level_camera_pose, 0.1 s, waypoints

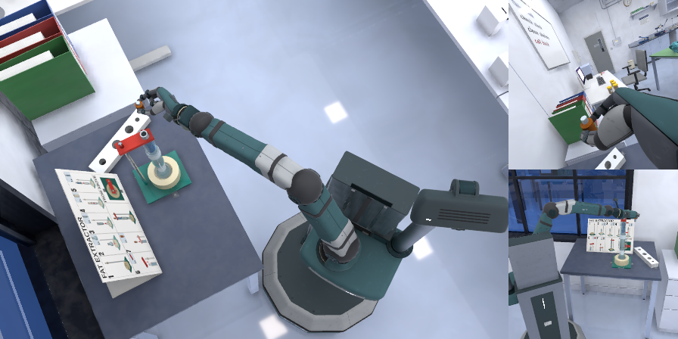R -374 1531 751, -91 42 -6, -7 0 100, 9, tips 15 30 124, 15 64 125, 7 44 63. Base. Camera 1959, -1 94 33, 100 1 0
R406883438409542494493500600009t500500500i500500500m500500500 B500500500

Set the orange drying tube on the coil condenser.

R407873429410542490489500599000t501510497i502491498
